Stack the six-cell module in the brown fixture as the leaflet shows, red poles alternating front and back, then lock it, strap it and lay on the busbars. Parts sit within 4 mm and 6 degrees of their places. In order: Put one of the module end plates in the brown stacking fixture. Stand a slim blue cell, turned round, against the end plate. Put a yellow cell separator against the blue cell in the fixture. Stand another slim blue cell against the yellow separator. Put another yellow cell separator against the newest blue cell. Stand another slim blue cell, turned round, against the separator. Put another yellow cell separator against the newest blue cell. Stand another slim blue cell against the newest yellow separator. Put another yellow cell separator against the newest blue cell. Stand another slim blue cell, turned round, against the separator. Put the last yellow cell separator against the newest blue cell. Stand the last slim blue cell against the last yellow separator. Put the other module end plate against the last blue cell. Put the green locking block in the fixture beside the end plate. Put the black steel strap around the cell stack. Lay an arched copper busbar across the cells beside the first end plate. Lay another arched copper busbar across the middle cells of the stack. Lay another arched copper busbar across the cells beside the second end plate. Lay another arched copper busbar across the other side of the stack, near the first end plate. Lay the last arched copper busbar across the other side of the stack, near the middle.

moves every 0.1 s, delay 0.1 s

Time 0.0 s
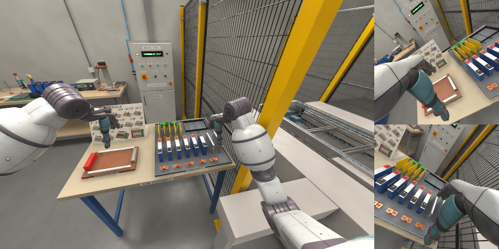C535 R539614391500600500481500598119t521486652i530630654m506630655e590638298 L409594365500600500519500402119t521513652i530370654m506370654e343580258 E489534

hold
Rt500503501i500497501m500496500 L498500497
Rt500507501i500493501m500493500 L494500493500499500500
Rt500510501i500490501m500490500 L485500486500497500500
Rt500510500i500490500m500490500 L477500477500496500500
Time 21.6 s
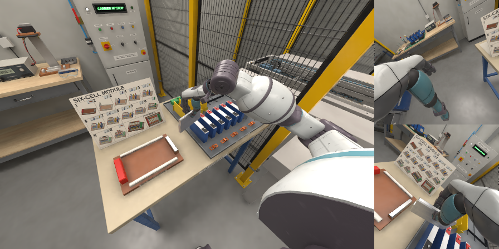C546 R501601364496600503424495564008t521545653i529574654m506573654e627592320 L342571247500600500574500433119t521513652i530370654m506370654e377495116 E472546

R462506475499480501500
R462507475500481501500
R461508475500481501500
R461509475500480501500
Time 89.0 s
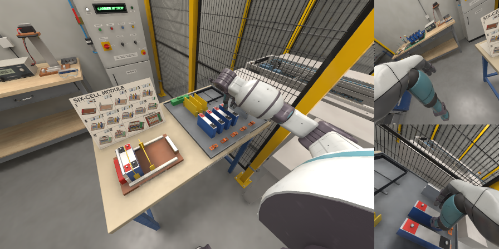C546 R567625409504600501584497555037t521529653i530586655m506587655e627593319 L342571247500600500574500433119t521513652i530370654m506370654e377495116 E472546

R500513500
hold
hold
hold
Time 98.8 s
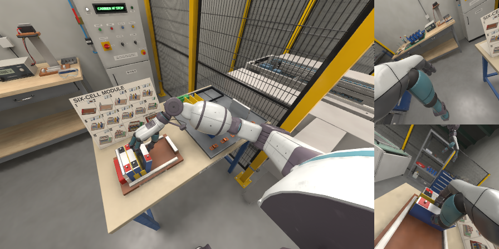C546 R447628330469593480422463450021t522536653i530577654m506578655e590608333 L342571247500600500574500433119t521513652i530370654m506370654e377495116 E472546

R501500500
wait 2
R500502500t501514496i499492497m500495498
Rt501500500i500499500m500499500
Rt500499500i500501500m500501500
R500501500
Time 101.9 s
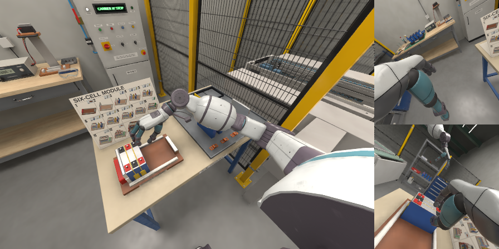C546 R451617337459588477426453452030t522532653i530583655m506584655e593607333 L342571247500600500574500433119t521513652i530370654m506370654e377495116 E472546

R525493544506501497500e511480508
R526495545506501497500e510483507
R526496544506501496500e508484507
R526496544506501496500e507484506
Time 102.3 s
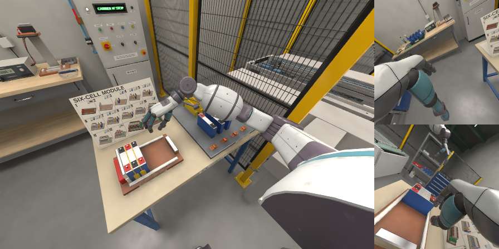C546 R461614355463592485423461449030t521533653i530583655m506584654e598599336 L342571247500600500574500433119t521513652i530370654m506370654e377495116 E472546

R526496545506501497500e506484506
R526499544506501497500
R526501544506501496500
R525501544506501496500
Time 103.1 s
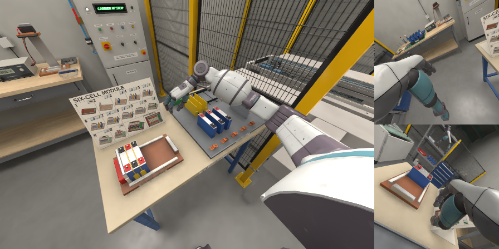C546 R483615392471596500419476446030t521533653i530583655m506584654e601590340 L342571247500600500574500433119t521513652i530370654m506370654e377495116 E472546

R527505546507501496500
R527507546507501496500
R526507547507501496500
R526509546506501496500
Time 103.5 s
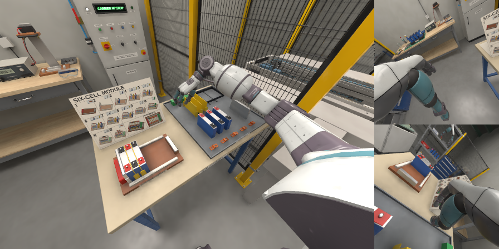C546 R494617411475597508418484445030t521533653i530583655m506584654e599586342 L342571247500600500574500433119t521513652i530370654m506370654e377495116 E472546

R524510542506501497500
R521512535505502497500
R515511526504501497500e495494504
R509510516503501498500
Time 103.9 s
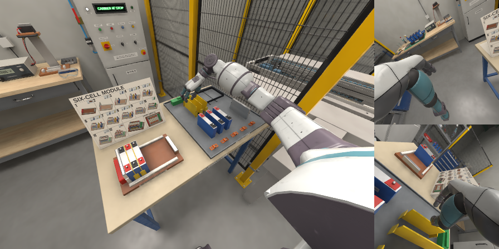C546 R504621427479597515417490446030t521533653i530583655m506584654e595583345 L342571247500600500574500433119t521513652i530370654m506370654e377495116 E472546

R504506509
R502504503
R500501501501500499500
hold
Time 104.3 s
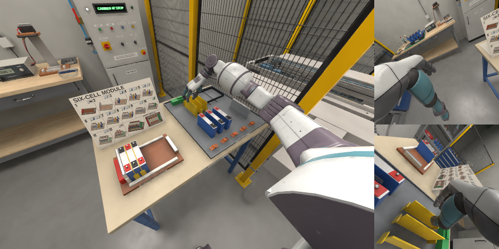C546 R505624430480597517416492446030t521533653i530583655m506584654e594582346 L342571247500600500574500433119t521513652i530370654m506370654e378495116 E472546

hold
hold
Rt500501500i500498500m500499500
Rt500504500i500495500m500496500
Rt500504500i500495500
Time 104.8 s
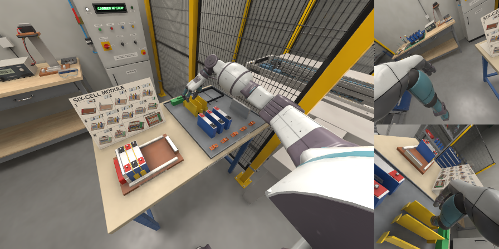C546 R505624430481597518416493446029t521533653i530582655m506583654e594582346 L342571247500600500574500433119t521513652i530370654m506370654e378495116 E472546

Rt500504500m500496500
Rt500501499i500498499m500500501
Rt501508498i500494498m500498499
Rt500501500i500500501m500498500
Rt500502500i500499500
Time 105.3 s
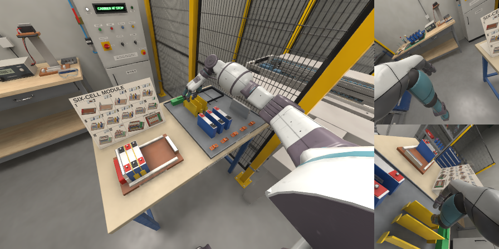C546 R505624430481597518416493446018t522539652i530575654m506579654e594582346 L342571247500600500574500433119t521513652i530370654m506370654e378495116 E472546

Rt500507498i500495498m500497499
Rt499497501i500501500m500501500
R500501500t499497501i500504501m500500501
R500504500m500501501
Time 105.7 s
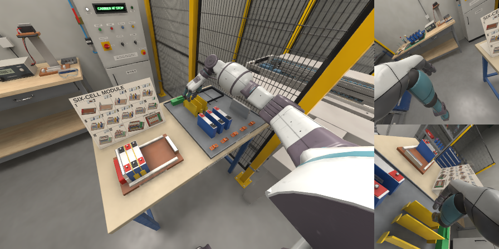C546 R505624430481597518416493446011t522543651i530572653m506577654e594582346 L342571247500600500574500433119t521513652i530370654m506370654e378495116 E472546

R500508499
R500514499
R500517500
R500515501
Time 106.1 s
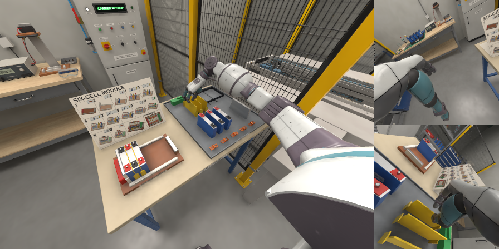C546 R505627430481597517416493446018t521539653i530577654m506578655e594584346 L342571247500600500574500433119t521513652i530370654m506370654e378495116 E472546

R500510501
R500505500
hold
hold
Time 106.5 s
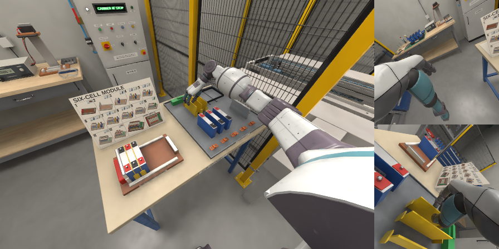C546 R505631430481597517416493446018t521539653i530577654m506578655e593585345 L342571247500600500574500433119t521513652i530370654m506370654e378495116 E472546

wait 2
Rt500502500i500497500m500496500
Rt500504500i500496500m500495500
Ri500496500m500495500
Rt500503500i500495500m500495500
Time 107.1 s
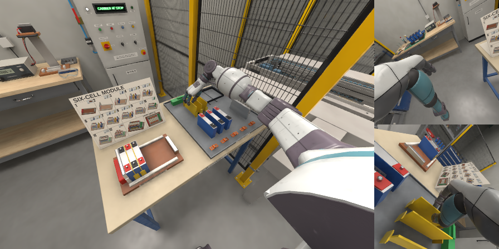C546 R505631430481597518416493446013t521541653i530575654m506574655e593585345 L342571247500600500574500433119t521513652i530370654m506370654e378495116 E472546

Rt500503500i500495500m500495500
Ri500495500m500495500
Rt500503501i500495500m500495500
Rt500503501i500495500
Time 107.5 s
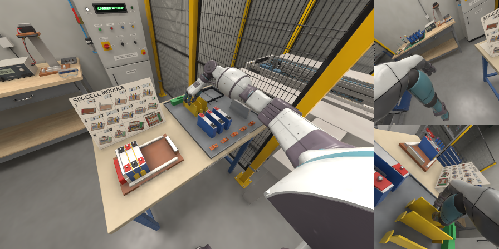C546 R505631430481597518416493446003t521545653i530569655m506568655e593585345 L342571247500600500574500433119t521513652i530370654m506370654e378495116 E472546

Rt500500499i500499500m500499500
Rt501505498i500498499m500498499
R500501500t501509497i500495498m500497498
Rt501511496i500494497m500496497
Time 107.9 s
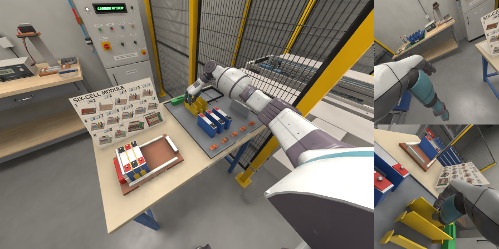C546 R505631430481597518416493446001t521545653i530566655m506566655e593585345 L342571247500600500574500433119t521513652i530370654m506370654e378495116 E472546

R500498499m500497498
R499493497t501511496i499493497m500496498
R495487490t501511497
R489483478500499501500
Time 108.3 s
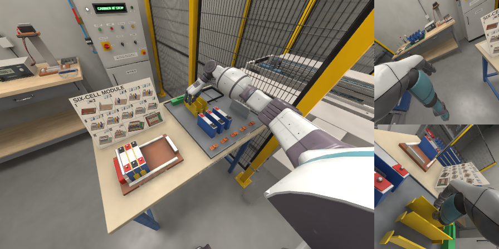C546 R505630430481597517416493446000t522547652i530566654m505566654e594585345 L342571247500600500574500433119t521513652i530370654m506370654e378495116 E472546

R483482466499499501500
R479483458498500502500e519500491
R477484455
R477487454498500502500
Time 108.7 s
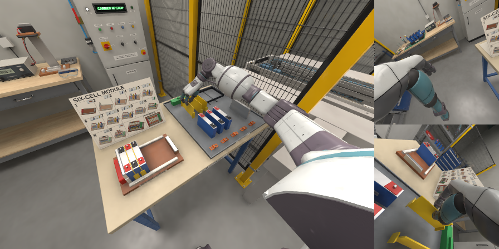C546 R499624418480597517417492446000t521547653i530566654m505566654e599585343 L342571247500600500574500433119t521513652i530370654m506370654e378495116 E472546

R476489455498500502500
R476491456497500502500
R477492456498500502500
R477493455498499502500e508502494
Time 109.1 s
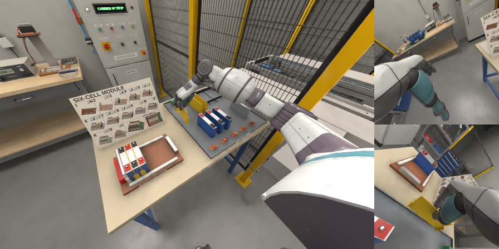C546 R489619400478596515416490446000t521547653i530566654m505566654e605586339 L342571247500600500574500433119t521513652i530370654m506370654e377495116 E472546

R477494454498499503500
R476494453497500503500
R475497450497500502500
R473496449498500502500
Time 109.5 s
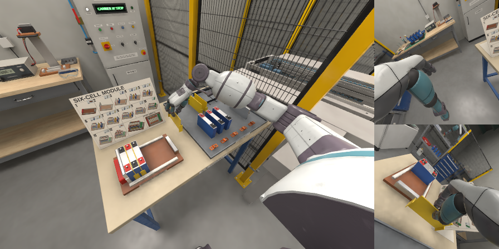C546 R480617382476596513417486446000t521547653i530566654m505566654e607588337 L342571247500600500574500433119t521513652i530370654m506370654e377495116 E472546

R472497448498500502500
R473499448497500502500
R474502449497499502500e493510499
R474506450498499502500e492511499
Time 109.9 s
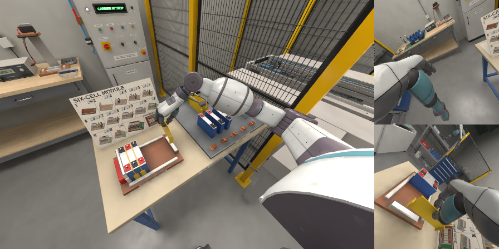C546 R469616361474596510417483447000t521547653i530566654m505566654e605592336 L342571247500600500574500433119t521513652i530370654m506370654e377495116 E472546

R475509453498500502500t500510497
R478510459498500502500
R484509468
R489507479499500502500
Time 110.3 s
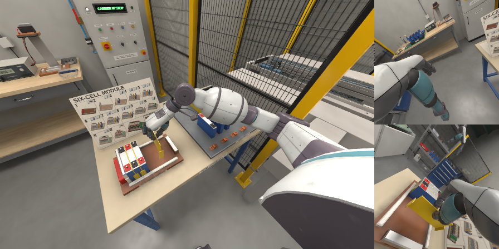C546 R459618342472596508417481447000t521547653i529566654m505566654e601596336 L342571247500600500574500433119t521513652i530370654m506370654e377495116 E472546

R495504489
R499502496
R500500499
hold
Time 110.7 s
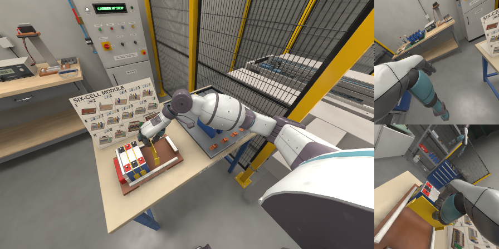C546 R456620336471595507417479448000t521547653i529566654m505566654e600599335 L342571247500600500574500433119t521513652i530370654m506370654e377495116 E472546

hold
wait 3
R499504501499497499500
R499508501498495499500
R498511501498495499500
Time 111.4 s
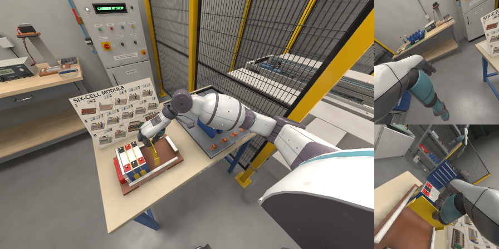C546 R456621336471595507418479447000t521547653i529566654m505566654e599599335 L342571247500600500574500433119t521513652i530370654m506370654e377495116 E472546

R499511501499497499500
R499509502
R499507501501500501500
R500507499503500502500
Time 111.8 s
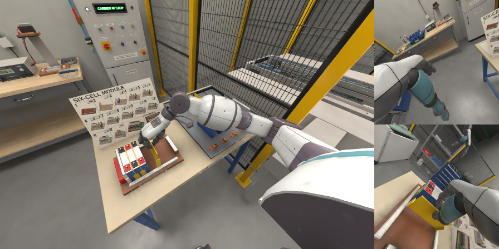C546 R456625336472596503421479443000t521547653i529566654m505566654e598601335 L342571247500600500574500433119t521513652i530370654m506370654e377495116 E472546

R502508497504500502500
R503506497504500502500
R502504498
R501502499501500501500
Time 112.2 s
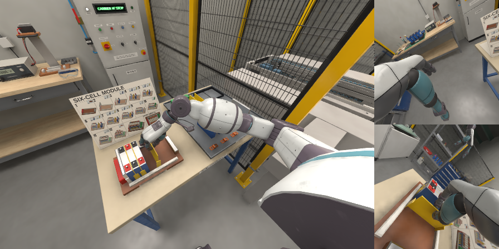C546 R456628335469595508421479442000t521547653i529566654m505566654e600602333 L342571247500600500574500433119t521513652i530370654m506370654e377495116 E472546

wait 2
Rt500505498i500496499m501498499
Rt500499500i500499500m500499500
Ri500501500m500501500
hold
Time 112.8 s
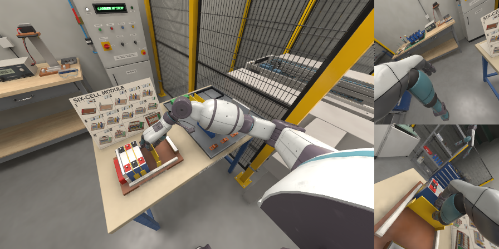C546 R456628335469595508421479442000t521546653i530566655m506566654e600602332 L342571247500600500574500433119t521513652i530370654m506370654e377495116 E472546

Rt500499500i500501500m500502500
Ri500501500
Rt500495500i500506500m500505500
Rt500492500i500510500m500510500
Rt500489500i500512500m500513500
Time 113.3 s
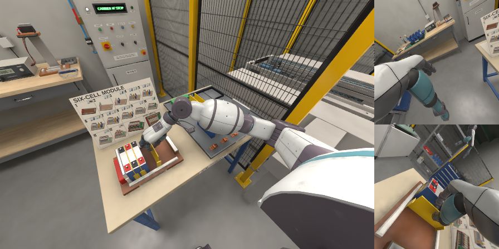C546 R456628335469595508421479442005t521544653i530569654m505569654e600602332 L342571247500600500574500433119t521513652i530370654m506370654e377495116 E472546

Rt500488500i500512500m500513500
Rt500491500i500509500m500510500
hold
Rt501499500
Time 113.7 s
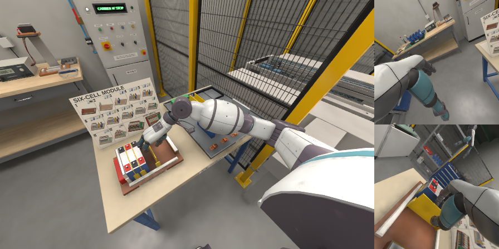C546 R456628335469595508421479442034t521530653i530584654m505585654e600602332 L342571247500600500574500433119t521513652i530370654m506370654e377495116 E472546

Ri500501500
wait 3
R500499500
R500496500
R500491500
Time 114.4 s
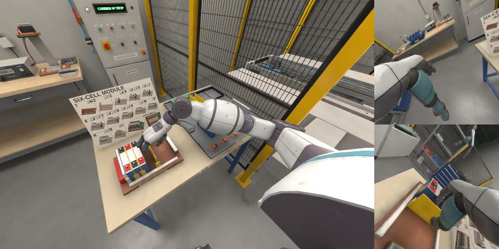C546 R456628335469595508421479442037t522529653i530586654m505587654e600602332 L342571247500600500574500433119t521513652i530370654m506370654e377495116 E472546

R503484502
R509478506500500499500
R518476511499500498500
R527479517499500497500
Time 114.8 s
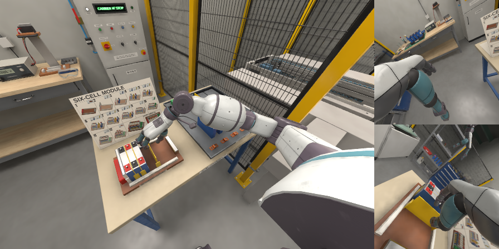C546 R458621337469595509421480442037t522529653i530587654m505587654e601600334 L342571247500600500574500433119t521513652i530370654m506370654e377495116 E472546

R533485522498500496500
R536490524498500495500e523477499
R535493524498500495500
R534494523498501495500
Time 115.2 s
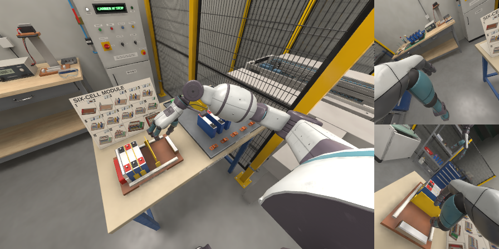C546 R472615345474596506420483442037t522529653i530587654m505587654e609592334 L342571247500600501574500433119t521513652i530370654m506370654e377495116 E472546

R533496522498501496500
R533497522499500496500
R532498522499500496500
R532500522498500495500
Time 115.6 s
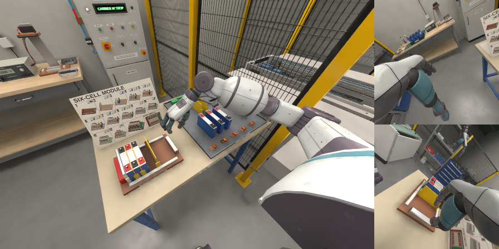C546 R485614354479598505419486443037t522529653i530587654m505587654e617585332 L342571247500600501574500433119t521513652i530370654m506370654e377495116 E472546

R533501522498501495500
R533502521499500495500
R533503522499500495500e514486496
R532504522498500496500e512487496
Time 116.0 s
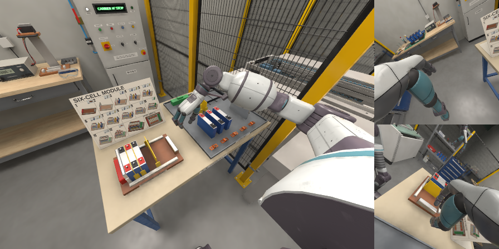C546 R499614363485599503418489444037t522529653i530587654m505587654e623580330 L342571247500600500574500433119t521513652i530370654m506370654e377495116 E472546

R533505522498501496500
R533506522499501495500
R534509523499501495500
R534510523498500495500
